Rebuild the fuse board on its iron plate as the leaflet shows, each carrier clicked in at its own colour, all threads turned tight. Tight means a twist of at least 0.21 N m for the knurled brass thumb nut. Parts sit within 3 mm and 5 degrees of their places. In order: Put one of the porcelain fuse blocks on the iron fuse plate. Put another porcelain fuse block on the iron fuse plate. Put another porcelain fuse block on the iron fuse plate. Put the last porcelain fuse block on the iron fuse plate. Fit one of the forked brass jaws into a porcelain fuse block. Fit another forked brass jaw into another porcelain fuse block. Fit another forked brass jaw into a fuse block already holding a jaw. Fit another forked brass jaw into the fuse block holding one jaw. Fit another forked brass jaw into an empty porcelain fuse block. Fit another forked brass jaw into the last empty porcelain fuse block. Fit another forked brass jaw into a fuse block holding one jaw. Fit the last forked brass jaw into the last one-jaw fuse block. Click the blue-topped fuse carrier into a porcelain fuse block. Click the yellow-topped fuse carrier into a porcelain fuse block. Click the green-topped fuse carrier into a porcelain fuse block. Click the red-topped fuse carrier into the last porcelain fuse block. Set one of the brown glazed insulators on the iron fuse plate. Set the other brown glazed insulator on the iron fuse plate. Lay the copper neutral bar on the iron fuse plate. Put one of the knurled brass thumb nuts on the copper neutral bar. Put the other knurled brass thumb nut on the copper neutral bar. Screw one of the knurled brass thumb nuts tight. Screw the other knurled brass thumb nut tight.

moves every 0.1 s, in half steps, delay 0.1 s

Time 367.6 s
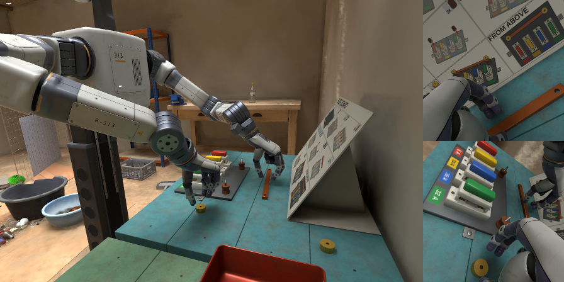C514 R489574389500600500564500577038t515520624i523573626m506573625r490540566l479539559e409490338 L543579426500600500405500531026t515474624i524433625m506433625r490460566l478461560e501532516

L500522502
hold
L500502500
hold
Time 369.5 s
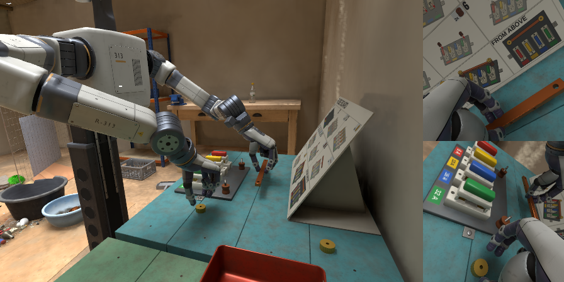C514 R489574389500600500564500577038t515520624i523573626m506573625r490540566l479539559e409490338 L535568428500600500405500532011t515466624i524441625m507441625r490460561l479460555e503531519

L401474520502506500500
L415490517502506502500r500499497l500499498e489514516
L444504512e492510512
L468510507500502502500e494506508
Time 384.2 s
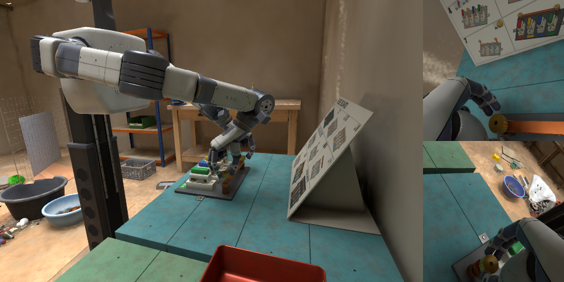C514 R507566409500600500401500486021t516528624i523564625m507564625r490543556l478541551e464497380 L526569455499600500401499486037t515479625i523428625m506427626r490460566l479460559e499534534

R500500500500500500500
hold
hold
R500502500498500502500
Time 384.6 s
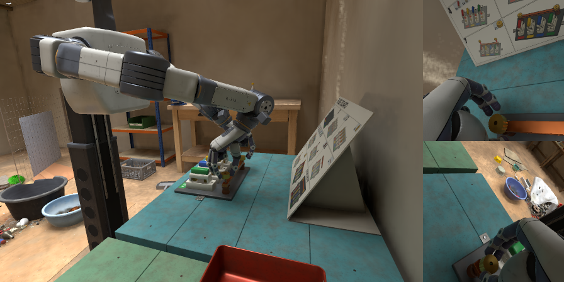C514 R507567409500600500401500486021t516528624i523564625m507564625r490543556l478541551e464497380 L526569455499600500401499486037t515479625i523428625m506427626r490460566l479460559e499534534

R500506502
R500512502498500502500
R500514500
R500512500
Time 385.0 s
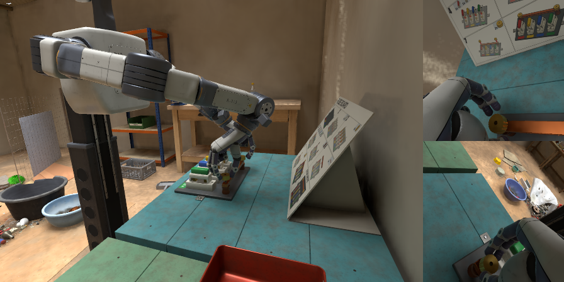C514 R507568409499600499401498486021t516528624i523564625m507564625r490543556l478541551e465498382 L526569455499600500401499486037t515479625i523428625m506427626r490460566l479460559e499534534

R500508500
R500504500
hold
hold
Rt501516495i499492497m499492497 Lt500494500i500505500m500506500
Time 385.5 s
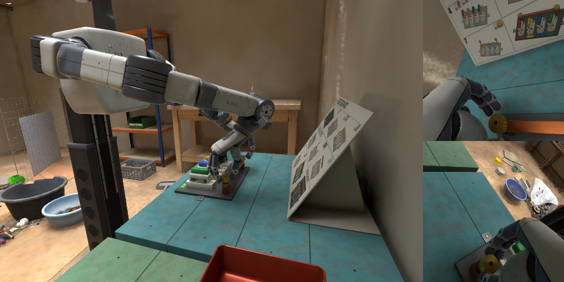C514 R507569409499600499401499486021t516528624i524564625m507564625r490543556l478541551e465499382 L526569455499600500401500486037t515479625i523428625m506427626r490460566l479460559e499534534

hold
Lt500494500i500505500m500506500
Lt500495500i500505500m500506500
Lt500495500i500505500m500506500
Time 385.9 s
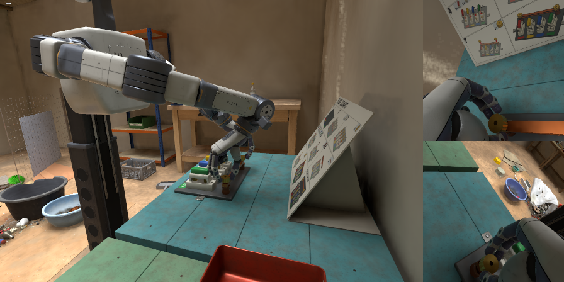C514 R507569409499600499401499486021t516529624i524564625m506564625r490543556l478541551e465499382 L526569455499600500401499486024t515473625i523434625m506434626r490460566l479460559e499534534

Lt500500499i500505500m500501499
Lt500496498i500501499m500503498
R500502500500506500500 L500500500500506500500t501488497i499504499m500507497r500500498l500500499
R500502500500538500500 L500500500500538500500t501482496i499506498m500509497r500500497l500500497
R500502500500574500500e483512477 L500498500500576500500t501486497m500508498
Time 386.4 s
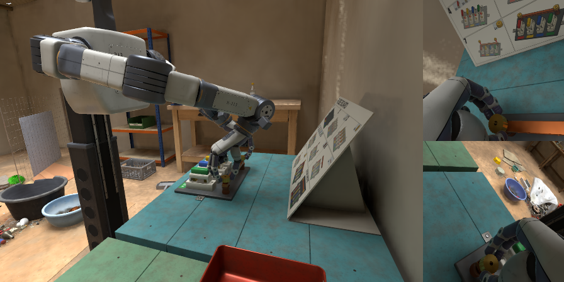C514 R507569409499600499401499490020t516529624i524564625m506564625r490543556l478541551e464499381 L526569455499600501401499490021t515472624i523436625m506436626r490460565l479460558e500533536

R500502500500602500500 L500500500500600500500m500508497r500500497l501500498
R500502500500614500500 L500500500498606500500t501485496i499506498r500500497l501499498e512440592
R500502500502618500500 L500498500498604500500t501483495i499507498m499509496l501499498
R500500500502620500500e429514419 L500498500498596500500t501481494r500500497l500500498
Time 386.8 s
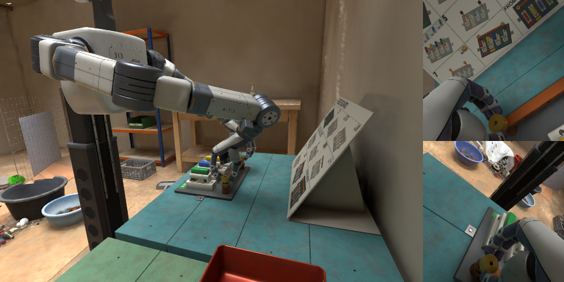C514 R507570409498600499418499558020t515529624i524564625m506564625r490543556l478541551e456503371 L526569455500600501416499555020t516471624i524436625m506436626r490460561l479460555e502522553

R500500500500620500500 L500500500498588500500i499508498l500500498
R500500500500620500500 L500500500498582502500t500482494r500499497l500500498
R500500500502614498500e407502426 L502498500498576502500l500499498
R500500500502608498500 L502498500498572500500
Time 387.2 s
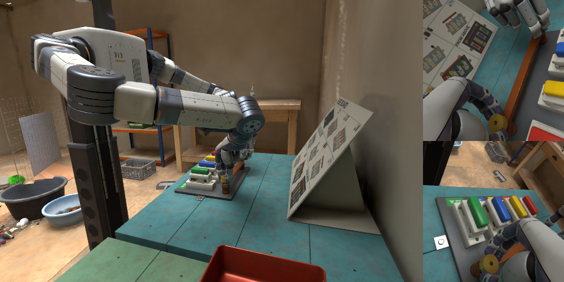C514 R507570409498600500489500599020t515529624i524564625m506564624r490543556l478541551e439505355 L525569455500600501463499593019t516471624i524436625m505436625r490459558l479460553e505513559

R500500500502594498500 L502500500498574500500r500499498l500499499
R500500500502586500500e449480464 L502500500500578500500
R500500500502574500500 L502500498500584500500
R500500500500566500500 L502500498500590500500t499482494r500499499
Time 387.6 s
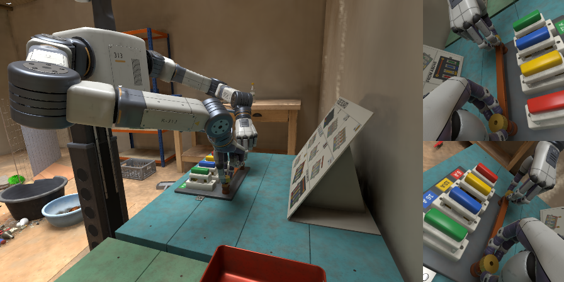C514 R507570408499600501552499585020t514529624i524564625m506564625r490543556l478541551e428501347 L526569455500600501516499599019t516471624i524436625m505436625r490458556l478458551e509510554

R500500500500560500500 L502500498500600500500
R500500500500558500500 L500500498500612500500
R500500500500556500500 L500500498502620500500
R500500500500558500500 L500500498502622500500
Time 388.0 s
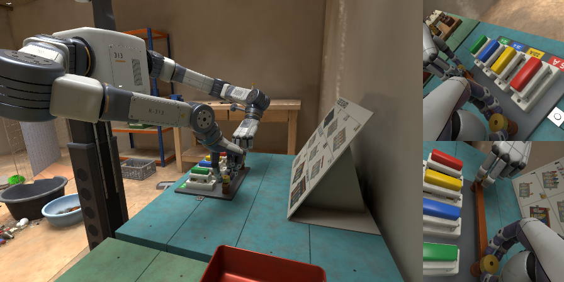C514 R507570409500600501582499557020t514529624i524564625m506564625r490543556l478541551e425500345 L526569455501600499577500563019t517471624i524436625m505437625r490457556l478458551e513511537

R500500500500562500500 L500500498502624500500e517480381
R500500500500568500500 L498500498502624500500
R500500500500578500500 L498500498504624500500t497483495i498509497m501509497e504470398
R500498500500588500500 L498500498504624500500e504454410
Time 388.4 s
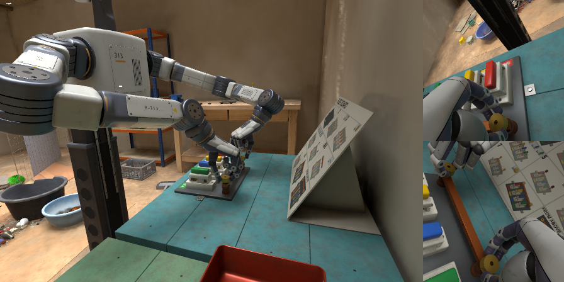C514 R507570409501600502600499508020t514529623i524564625m506564625r490543556l478541551e424508347 L526569455500600499596500472019t517471624i524436625m506436625r490457556l478458551e515507516

R500498500500600500500 L498500498504616500500e505438428
R500500500498606500500t504516496 L498498498502598498500e506440446
R502498500498606500500 L500500500502562500500
R500498500498594502500e561540568 L500500500
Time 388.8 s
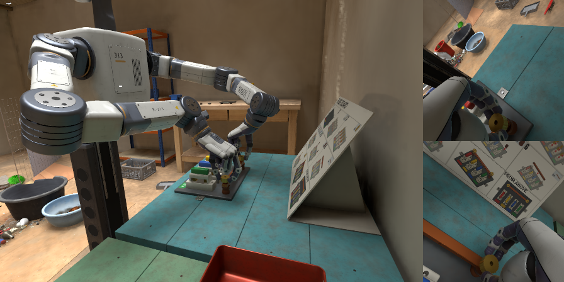C514 R507570409502600501586499448020t514529624i524564625m506564625r490543556l478541551e433519358 L526569455500600499561499420020t516471624i524436625m507436626r490457556l478458551e517496505

R500498500498560502500
R500498500498524502500
hold
hold
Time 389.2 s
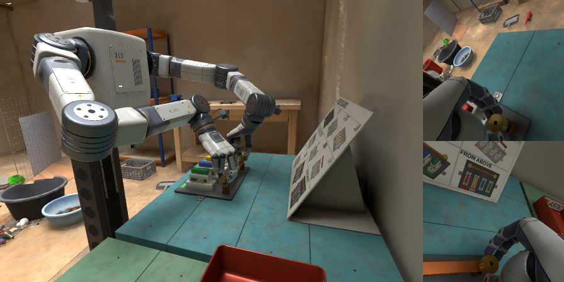C514 R507569409502600500562499422020t514529624i524564625m506564625r490543556l478541551e438522363 L526569455499600500557500418020t515471624i523436625m507436626r490457556l478458551e516496505

Rt502508498i499496499m500496499 Lt500491498i500504499m500505498
R500500500500494500500t499500500i500499500m500499500 L498500500500494498500t500499500i500501500m500501500
R500500500500462500500t500498500i500502500m500502500 L498500500500462498500t500502500i500498500m500498500e502502512
R500500500500426500500t500498500i500503500m500503500 L498500500500426500500t500504500i499496500m500496500
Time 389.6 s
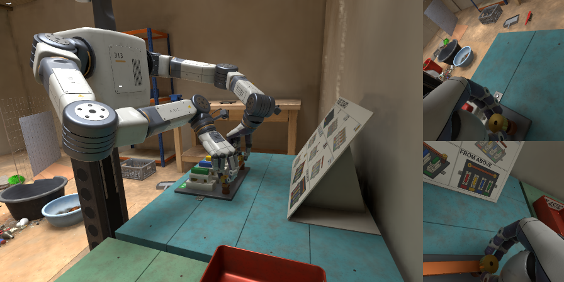C514 R507569409502600500570499429023t514527624i524565625m506565625r490543556l478541551e436521361 L526569455500600500565500424023t515473625i524435625m507435626r490457556l478458551e517497506

R500500498500402500500 L500500500500398500500e506514546
R498500498500394500500i500501500 L502500502500384500500i500498500
R498500500500398500500i500499500e452444446 L502500502500380500500m500498500r500501502l500501501e506514590
R498500500500404500500i500499500 L500500502498378502500r500501504l501503503
